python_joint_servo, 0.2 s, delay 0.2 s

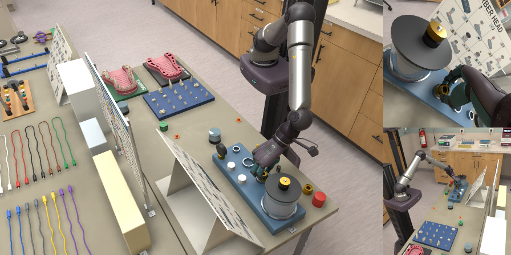R joints -77 52 -11 76 -37 45 83, 358 529 81, 1 -13 -99, 98 19 -2, 22, tips 15 27 125, 24 64 125, 6 64 125, -10 43 56, -22 42 51. Torso joints 677. Base. Camera 793 1079 923, -23 -70 -67, -94 35 -5
arm.servo_j([-1.347, 0.914, -0.200, 1.333, -0.648, 0.779, 1.454])
arm.gripper.move(0.022)
arm.move_thumb(0.015, 0.027, 0.125)
arm.move_index(0.024, 0.064, 0.125)
arm.move_middle(0.006, 0.064, 0.125)
arm.move_ring(-0.010, 0.043, 0.056)
arm.move_little(-0.022, 0.042, 0.051)
torso.move(0.677)
base.move(0.000, 0.000, 0.000)

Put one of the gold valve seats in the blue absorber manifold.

arm.servo_j([-1.351, 0.912, -0.202, 1.340, -0.649, 0.777, 1.459])
arm.gripper.move(0.007)
arm.move_thumb(0.016, 0.041, 0.121)
arm.move_index(0.023, 0.058, 0.123)
arm.move_middle(0.006, 0.058, 0.123)
arm.move_ring(-0.011, 0.044, 0.056)
